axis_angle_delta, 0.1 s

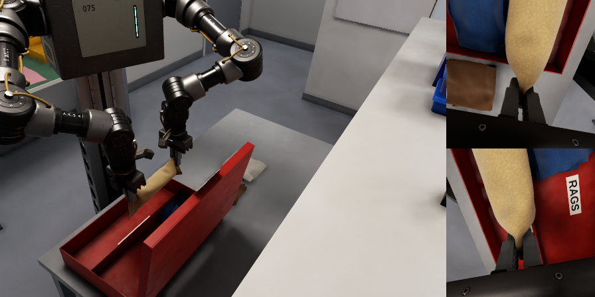R 432 -123 168, -3 8 -100, 95 33 0, 8. L 356 83 169, 0 0 -100, -95 -32 0, 7. Base. Camera 1167 -391 941, -61 52 -60, 60 79 7

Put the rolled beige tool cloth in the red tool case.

right position: 0.9 -2.2 0.1; rotation: 0.23 -0.59 -0.77 0.1; gripper: 0.5
left position: 0.9 -2.2 0.0; rotation: -0.81 -0.54 -0.22 0.2; gripper: 0.4
base: 0.0 0.0 0.0
